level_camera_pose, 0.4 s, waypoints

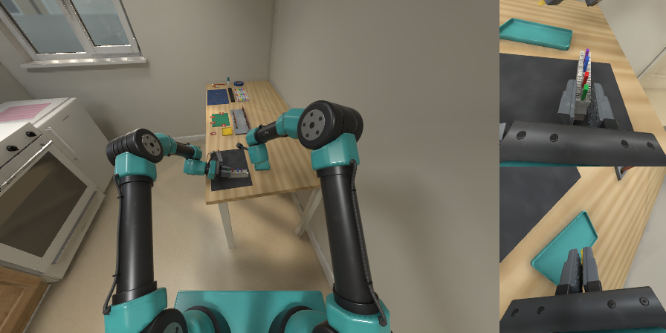R 40 601 703, 1 64 77, 24 -75 62, 6. L -117 663 621, 96 26 6, 6 0 -100, 20. Camera 704, 0 71 71, 100 0 0
R510650426501564577524425562006 L471666405596526506506500400020

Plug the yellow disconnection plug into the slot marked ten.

R505650415499571570453437563000 L471666405596526506506500400000
